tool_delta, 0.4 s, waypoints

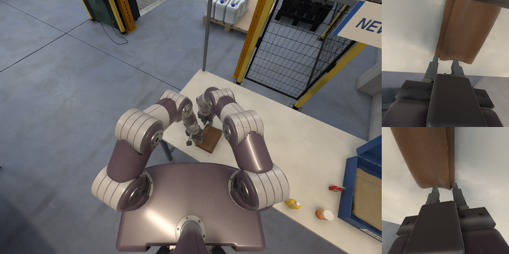R 115 886 492, 22 97 -11, -88 24 42, 35. L 43 885 370, 22 97 -9, 87 -24 -43, 35. Base. Head 0 62. Camera 1749, 0 88 47, 100 0 0

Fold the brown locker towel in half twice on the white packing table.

R500481476491500500503 L499519477510500500503 B500500500
